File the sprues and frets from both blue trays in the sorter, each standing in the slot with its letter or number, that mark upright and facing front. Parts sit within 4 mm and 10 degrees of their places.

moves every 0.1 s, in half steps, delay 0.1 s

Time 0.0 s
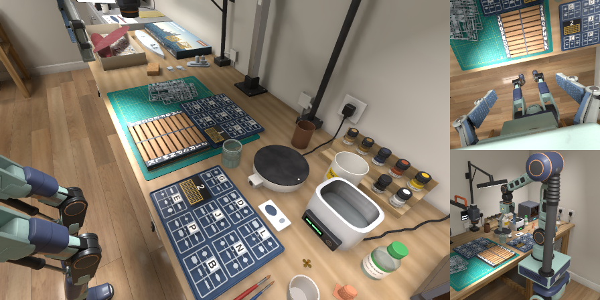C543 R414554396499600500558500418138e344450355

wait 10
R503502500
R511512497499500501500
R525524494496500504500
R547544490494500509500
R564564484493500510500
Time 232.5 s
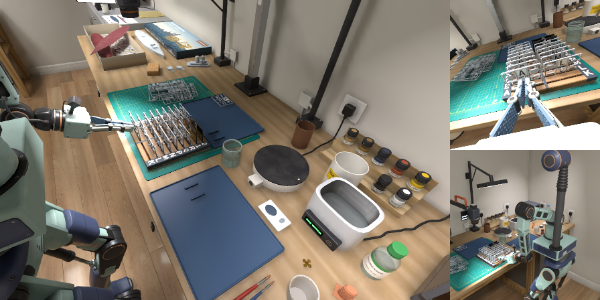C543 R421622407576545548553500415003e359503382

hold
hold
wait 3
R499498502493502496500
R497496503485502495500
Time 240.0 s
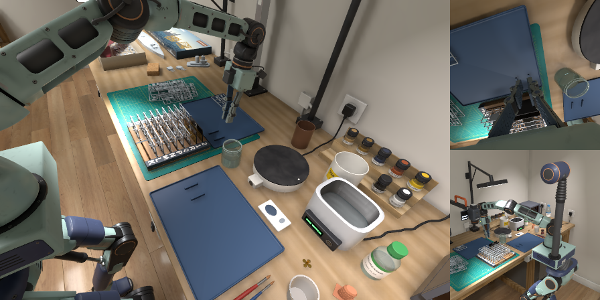C543 R510616422481597488552500415014e452532380

R505500504500500500500
hold
R499500502
hold
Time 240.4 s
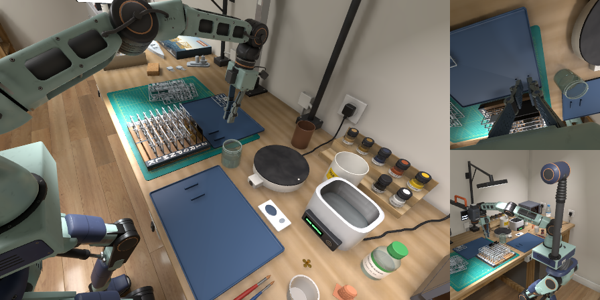C543 R511616422481597488552500414014e453534380

hold
B502502500
B505507500
B508514500
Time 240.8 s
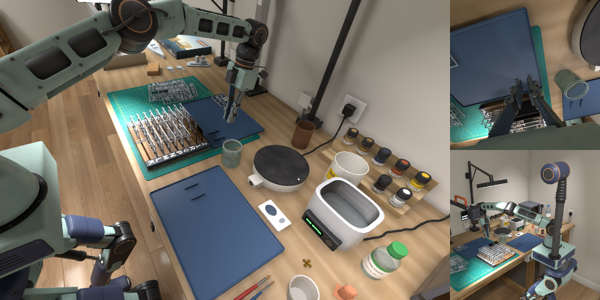C543 R511616423481597488552500414014e453534380

B512520500
B516525500
B518529500
B520532500
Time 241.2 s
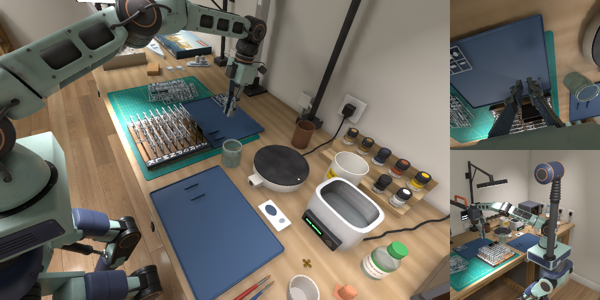C543 R511616436481597488552500414014e453533393

B521534499
B522534499
B522534500
B520532500
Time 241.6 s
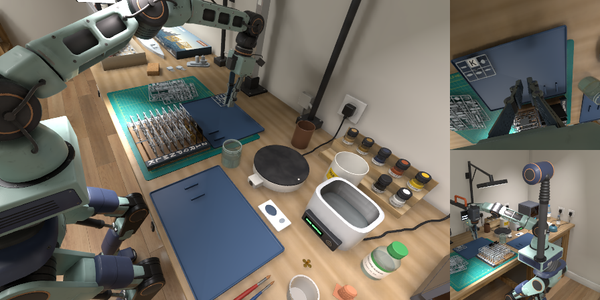C543 R511616453481597488552500414014e454534411

B518529500
B516525500
B512520500
B509514500
